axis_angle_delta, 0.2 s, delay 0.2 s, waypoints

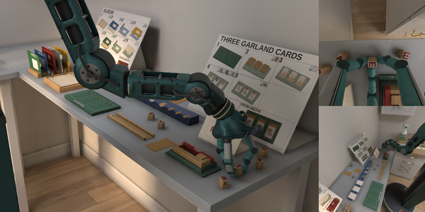R 458 -296 865, 6 -21 -97, -91 38 -14, 18, tips 0 -20 152, 20 11 152, -9 5 147. Base. Camera -149 -966 1406, 45 81 -38, 87 -49 0

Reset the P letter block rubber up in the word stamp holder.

position: 0.0 0.0 1.5; rotation: 0.65 0.72 0.24 0.2; gripper: 3.7; thumb: 0.0 -0.7 0.0; index: 0.4 0.3 0.0; middle: -1.4 0.8 0.5
